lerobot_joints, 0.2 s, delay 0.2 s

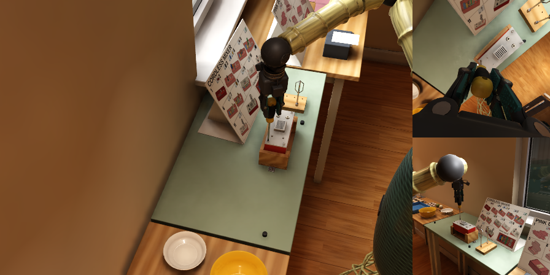R joints 127 53 64 121 -69 -85 114, 606 -216 277, 0 -2 -100, -79 -61 1, 31. Torso joints 627. Base. Camera 286 888 1393, 31 -60 -74, -91 -42 -4
{"j1.pos": 127.4, "j2.pos": 52.8, "j3.pos": 64.1, "j4.pos": 120.9, "j5.pos": -69.4, "j6.pos": -84.6, "j7.pos": 114.3, "grip.pos": 28, "t1.pos": 626.7, "forward.pos": 0.0, "left.pos": 0.0, "turn_left.pos": 0.0}

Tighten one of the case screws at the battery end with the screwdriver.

{"j1.pos": 129.4, "j2.pos": 52.0, "j3.pos": 61.1, "j4.pos": 120.2, "j5.pos": -67.8, "j6.pos": -83.1, "j7.pos": 144.7, "grip.pos": 19, "t1.pos": 625.9, "forward.pos": 0.1, "left.pos": 0.0, "turn_left.pos": 0.0}
